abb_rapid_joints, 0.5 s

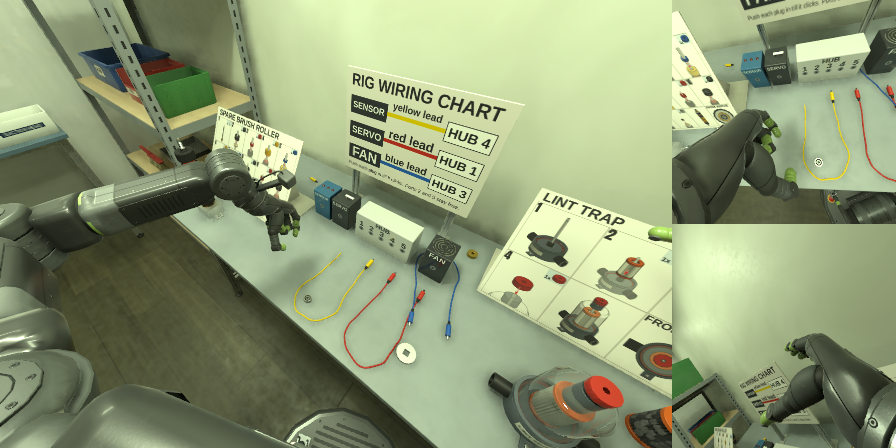R joints 153 25 145 128 112 96 85, 411 -298 438, 46 89 0, 82 -42 39, 96, tips 15 -12 123, 21 106 124, 4 106 125, -13 107 122, -28 104 102. L joints 63 67 -67 114 76 -70 55, 410 245 164, -32 -30 -90, -94 -1 33, 35, tips 15 -13 111, 15 -81 112, 7 -44 75, -10 -40 66, -22 -39 60. Torso joints 388. Base. Head 17 46. Camera 68 24 631, 67 21 -72, 30 -95 0
T_ROB_R: MoveAbsJ [152.6,25.0,144.8,128.4,111.8,95.9,84.7], vmax, fine, tool0;
T_ROB_R: g_MoveTo 96.0;
T_ROB_R: Set_thumb [15.0,-12.0,123.1];
T_ROB_R: Set_index [21.1,105.6,124.2];
T_ROB_R: Set_middle [4.0,106.2,125.3];
T_ROB_R: Set_ring [-12.5,106.7,121.6];
T_ROB_R: Set_little [-28.1,104.4,102.2];
T_ROB_L: MoveAbsJ [63.3,66.9,-66.9,114.4,76.4,-69.6,54.5], vmax, fine, tool0;
T_ROB_L: g_MoveTo 34.5;
T_ROB_L: Set_thumb [15.5,-12.6,110.6];
T_ROB_L: Set_index [15.3,-80.6,111.5];
T_ROB_L: Set_middle [6.5,-43.6,74.5];
T_ROB_L: Set_ring [-9.7,-40.0,66.2];
T_ROB_L: Set_little [-21.7,-39.0,59.5];
Set_torso [387.5];
Set_base [0.0,0.0,0.0];
Set_head [17.3,45.7];

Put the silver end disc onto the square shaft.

T_ROB_R: MoveAbsJ [152.5,25.0,144.8,128.3,111.8,96.0,84.7], vmax, fine, tool0;
T_ROB_R: Set_thumb [14.9,-11.9,123.1];
T_ROB_L: MoveAbsJ [55.9,59.6,-71.8,125.5,58.5,-58.7,66.4], vmax, fine, tool0;
T_ROB_L: g_MoveTo 34.7;
T_ROB_L: Set_thumb [15.4,-12.4,110.6];
T_ROB_L: Set_index [15.1,-80.9,111.6];
T_ROB_L: Set_middle [6.6,-43.6,74.6];
T_ROB_L: Set_ring [-9.7,-40.2,66.4];
T_ROB_L: Set_little [-21.5,-39.1,59.6];
Set_base [0.0,-0.2,0.0];
